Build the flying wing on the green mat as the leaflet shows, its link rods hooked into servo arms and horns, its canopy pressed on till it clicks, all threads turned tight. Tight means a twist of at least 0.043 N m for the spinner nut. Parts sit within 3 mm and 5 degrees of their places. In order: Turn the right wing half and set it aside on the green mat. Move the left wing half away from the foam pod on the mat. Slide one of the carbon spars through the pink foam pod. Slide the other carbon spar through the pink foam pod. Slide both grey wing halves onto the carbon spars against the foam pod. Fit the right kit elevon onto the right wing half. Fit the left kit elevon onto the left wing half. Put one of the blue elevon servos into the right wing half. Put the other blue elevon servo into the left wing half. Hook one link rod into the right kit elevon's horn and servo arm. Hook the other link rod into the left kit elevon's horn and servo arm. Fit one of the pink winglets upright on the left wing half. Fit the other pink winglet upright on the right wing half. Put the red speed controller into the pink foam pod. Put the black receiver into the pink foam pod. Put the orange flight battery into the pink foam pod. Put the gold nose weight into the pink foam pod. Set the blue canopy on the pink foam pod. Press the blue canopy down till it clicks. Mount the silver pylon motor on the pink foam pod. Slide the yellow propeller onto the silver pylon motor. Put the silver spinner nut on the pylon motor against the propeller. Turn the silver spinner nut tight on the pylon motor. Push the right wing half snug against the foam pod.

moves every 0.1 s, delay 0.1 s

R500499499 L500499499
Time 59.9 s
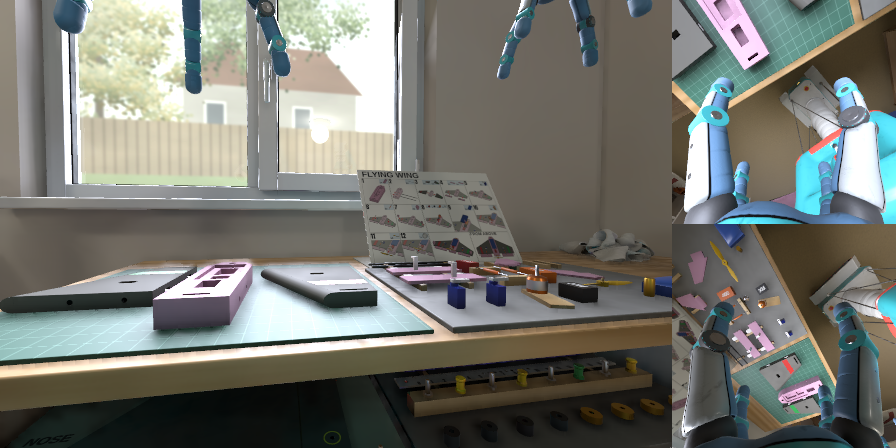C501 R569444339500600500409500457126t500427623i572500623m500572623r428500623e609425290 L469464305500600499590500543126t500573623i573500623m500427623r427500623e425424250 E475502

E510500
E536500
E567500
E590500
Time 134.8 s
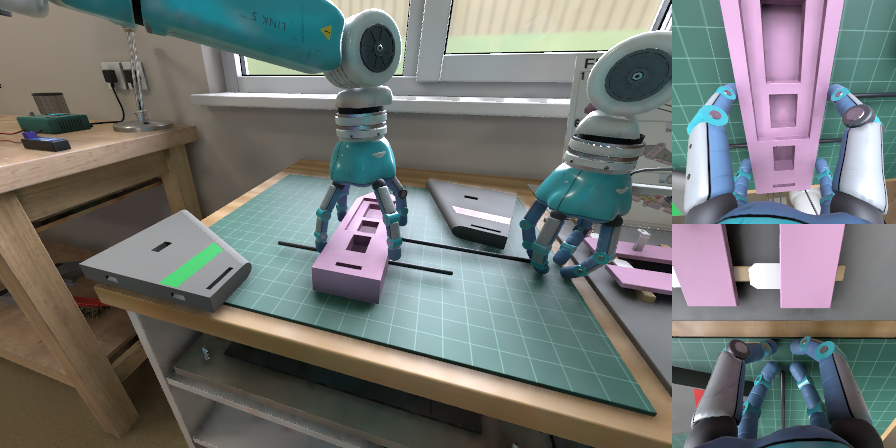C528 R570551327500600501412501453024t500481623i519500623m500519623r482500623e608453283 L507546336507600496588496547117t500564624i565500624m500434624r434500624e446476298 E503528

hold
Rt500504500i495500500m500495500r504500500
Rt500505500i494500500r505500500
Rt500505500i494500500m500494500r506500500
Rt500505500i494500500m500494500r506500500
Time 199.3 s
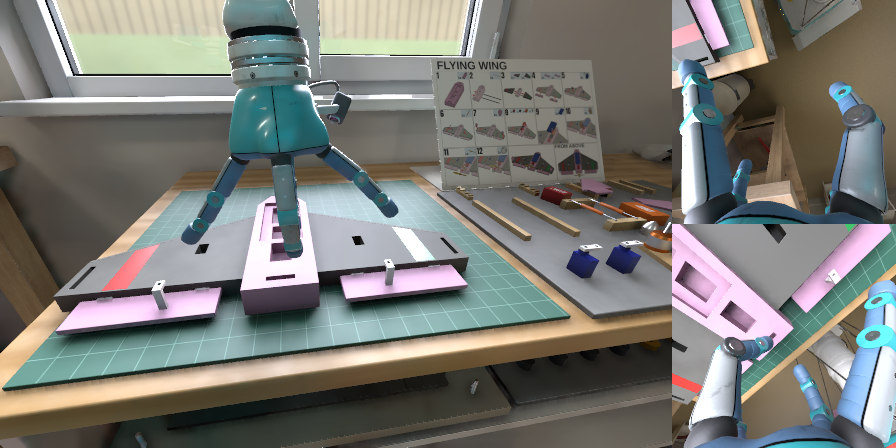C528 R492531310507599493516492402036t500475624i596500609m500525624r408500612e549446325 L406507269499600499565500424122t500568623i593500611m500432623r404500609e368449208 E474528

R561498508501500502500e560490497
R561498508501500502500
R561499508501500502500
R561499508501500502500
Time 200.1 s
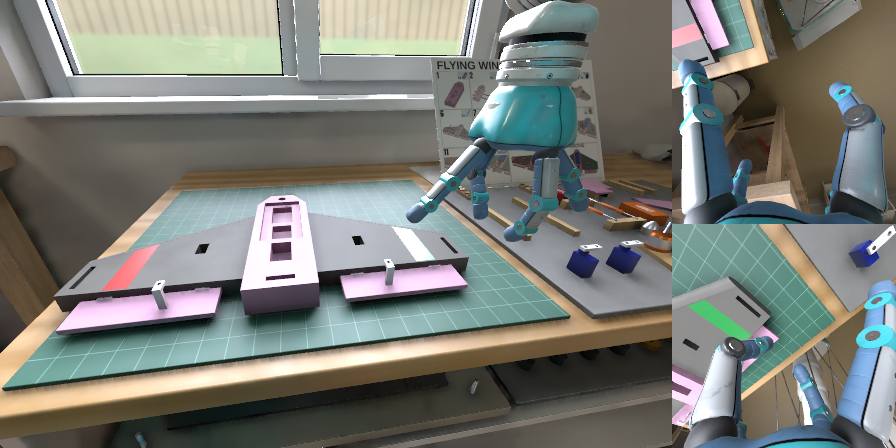C528 R544531318499600495516496401036t500475624i596500609m500525624r408500612e606443314 L406507269499600499565500424122t500568623i593500611m500432623r404500609e368449208 E474528

R561498509501501502500
R561499509501501502500
R560499509502500501500
R557500508502500501500
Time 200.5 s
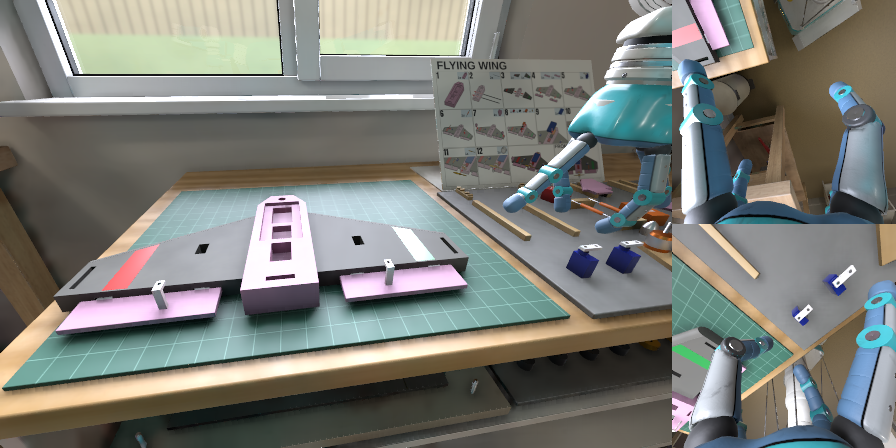C528 R571531322495600497515498401036t500475624i596500609m500525624r408500612e628447292 L406507269499600499565500424122t500568623i593500611m500432623r404500609e368449208 E474528

R549503507501500502500e517508464
R535511505e510507479
R520519503e502503497
R509521501e497497508
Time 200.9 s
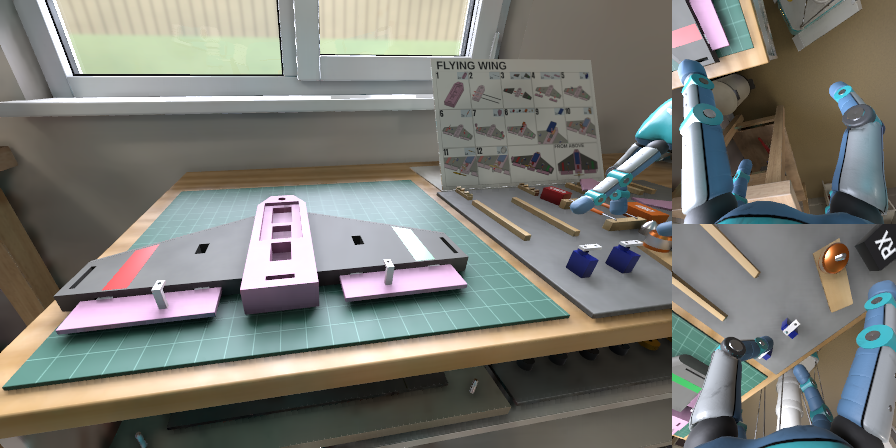C528 R589535325493600498516499401036t500475624i596500609m500525624r408500612e636450277 L406507269499600499565500424122t500568623i593500611m500432623r404500609e368449208 E474528

R502517500e496495510 L500499500
R500508500
hold
R500499499
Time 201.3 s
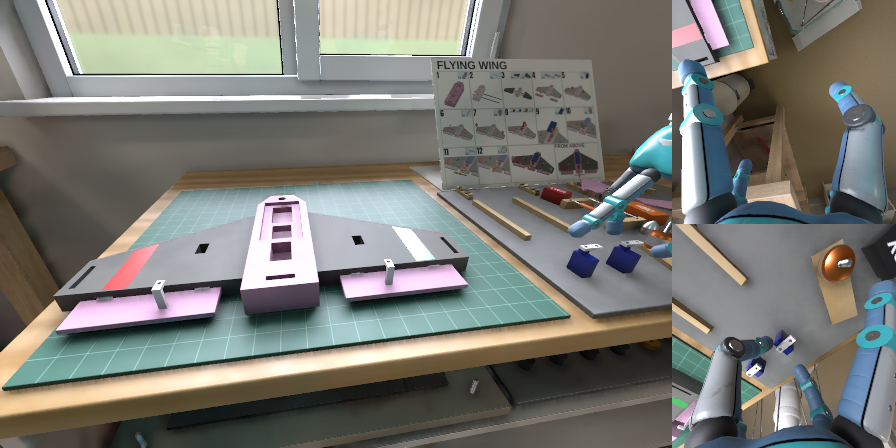C528 R590541325493600498516499401036t500475624i596500609m500525624r408500612e635449280 L406507269499600499565500424122t500568623i593500611m500432623r404500609e368449208 E474528

R500499499
R500501499
R501505500
R501510500
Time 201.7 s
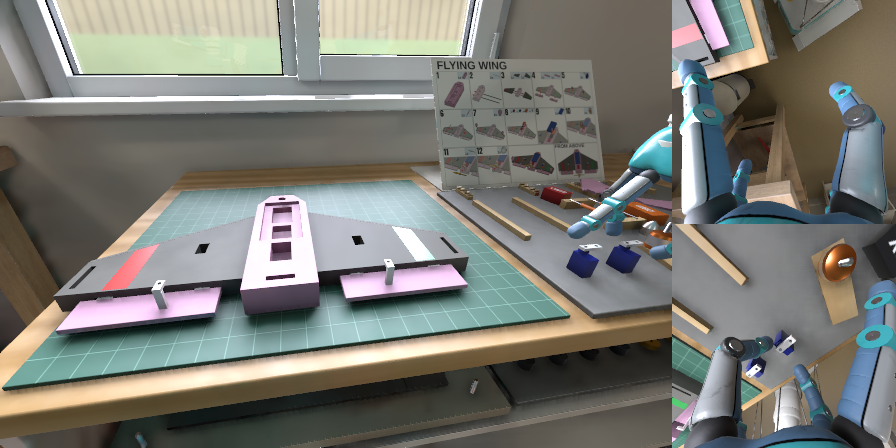C528 R590542325493600498516499401036t500475624i596500609m500525624r408500612e635449280 L406507269499600499565500424122t500568623i593500611m500432623r404500609e368449208 E474528

R500511499500500501500
R500508499
R501504499
hold
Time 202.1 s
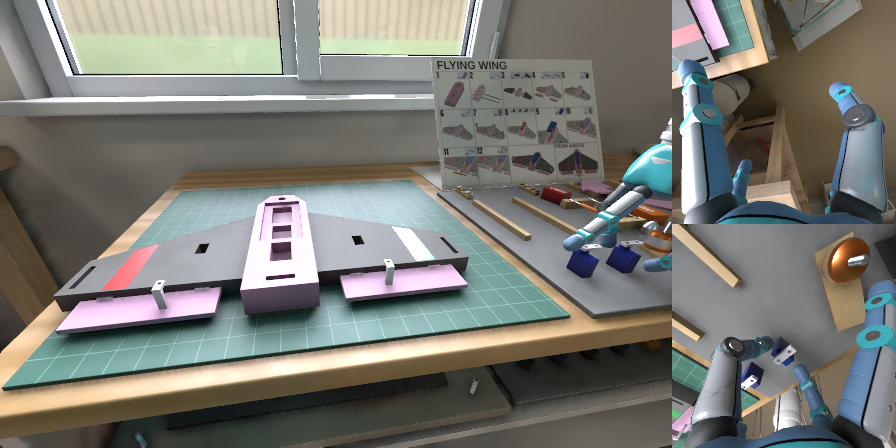C528 R591546325492600498516499401036t500475624i596500609m500525624r408500612e634449283 L406507269499600499565500424122t500568623i593500611m500432623r404500609e368449208 E474528

hold
R500498500t500506499m500493499
hold
Rt500506500
Rt500504500m500495500
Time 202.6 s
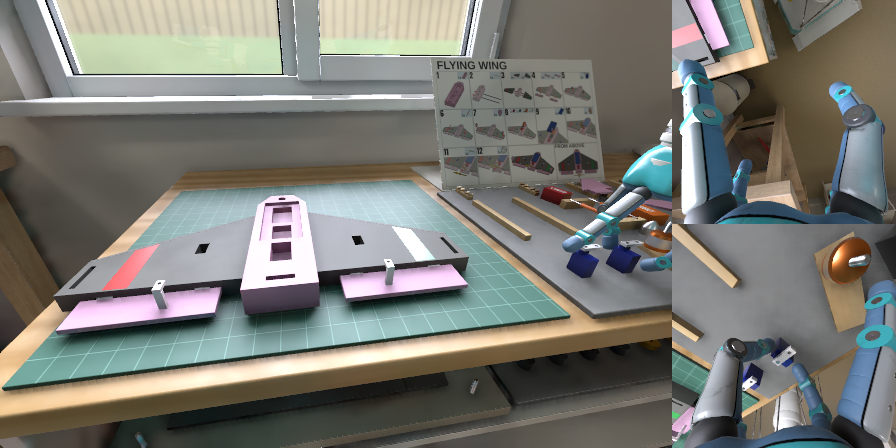C528 R591546325492600498516499401028t500479623i596500609m500521623r408500612e634449283 L406507269499600499565500424122t500568623i593500611m500432623r404500609e368449208 E474528

Rt500504500m500496500
Rt500505500m500495500
Rt500501499m500498499
R500499499t500502499i498500502m500496498r497500498
Rr498500499
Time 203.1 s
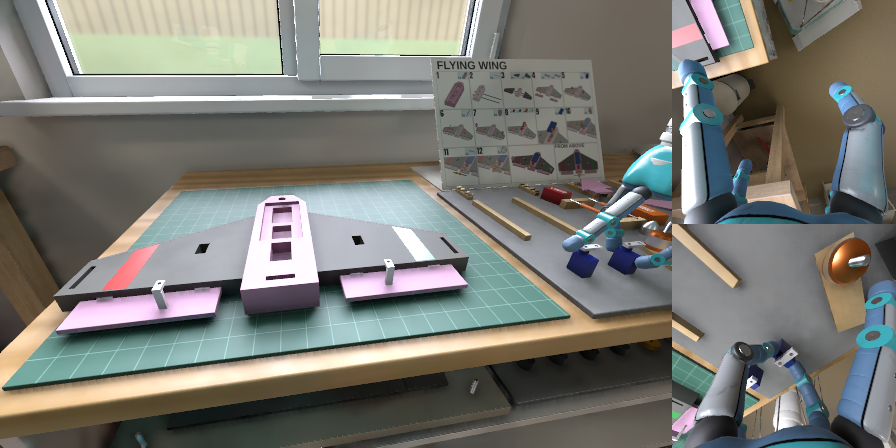C528 R591546325492600498516500401020t500484624i596500609m500517624r408500612e634449283 L406507269499600499565500424122t500568623i593500611m500432623r404500609e368449208 E474528

Rt500504499i497500503m500495498r499500499
Ri496500503m500496499
hold
hold
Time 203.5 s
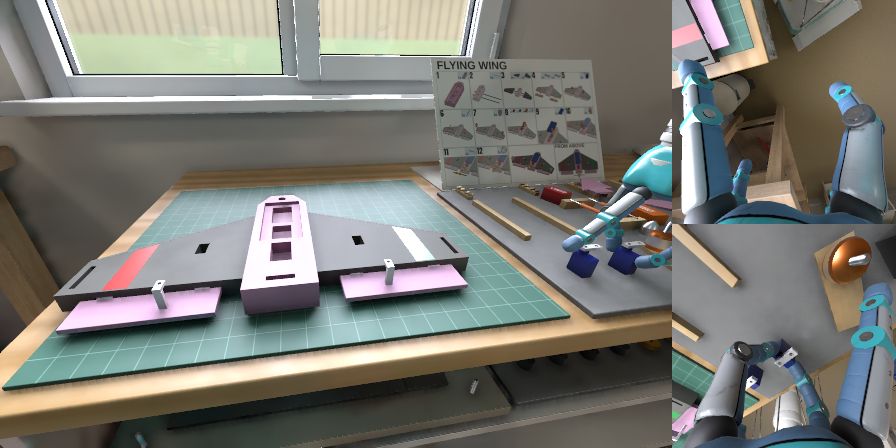C528 R590546325492600498516500401020t500484623i593500611m500517623r408500612e634449283 L406507269499600499565500424122t500568623i593500611m500432623r404500609e368449208 E474528

R500488500i499500501m500495498r499500499
R498476500
R489466501
R478462503
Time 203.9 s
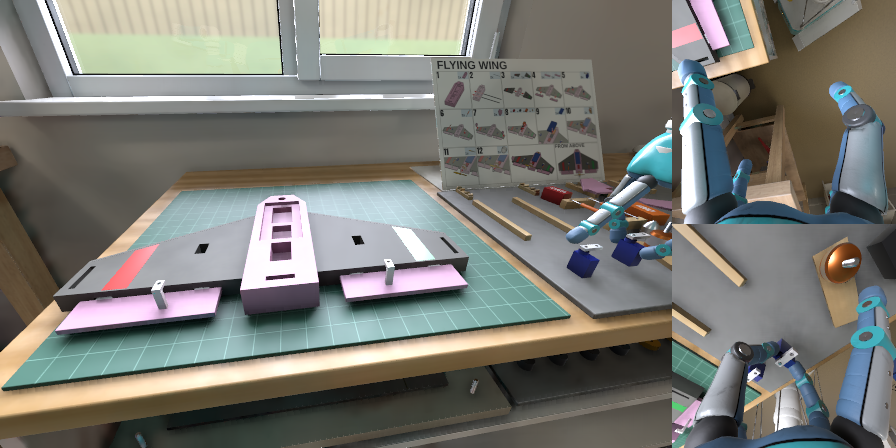C528 R590541325492600498516499401020t500484623i591500613m500517624r409500613e635449280 L406507269499600499565500424122t500568623i593500611m500432623r404500609e368449208 E474528

R462470505
R449483506
R442493507
R441497507
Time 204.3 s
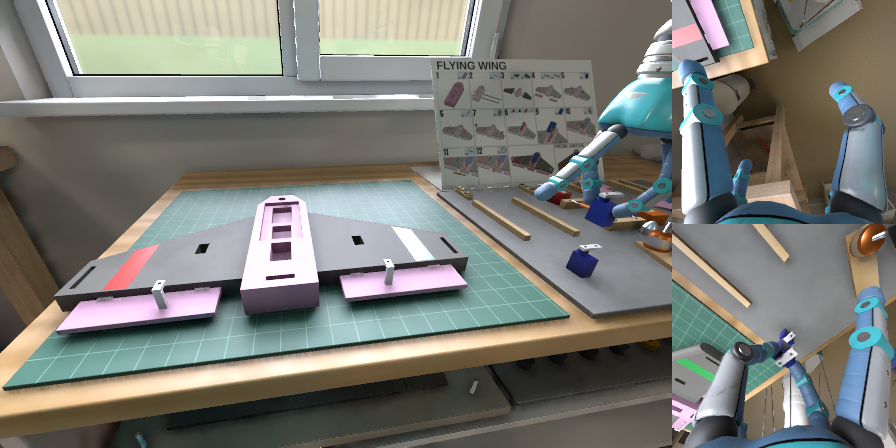C528 R575529327493600498516500401020t500484623i590500613m500517624r410500614e631448287 L406507269499600499565500424122t500568623i593500611m500432623r404500609e368449208 E474528

R441499507
R442499507e456494545
R441498507
R442498507
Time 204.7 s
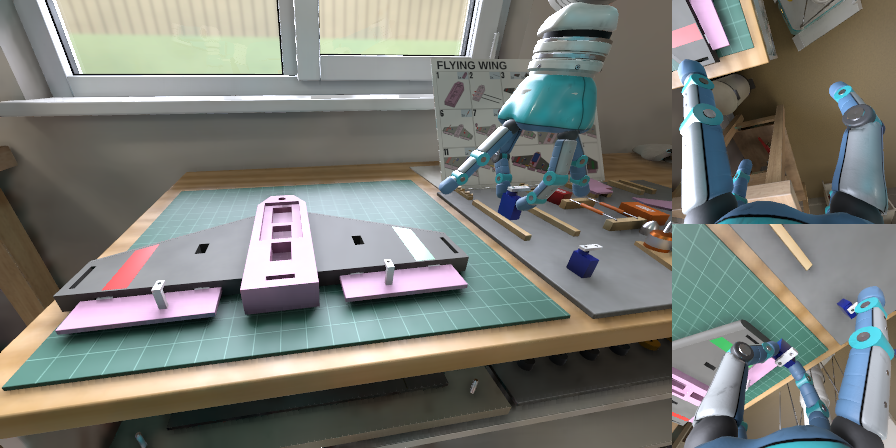C528 R549529330493600498516499401020t500484623i590500613m500517624r410500614e615446308 L406507269499600499565500424122t500568623i593500611m500432623r404500609e368449208 E474528

R442499506
R442499506
R445499506
R452502505e453503516
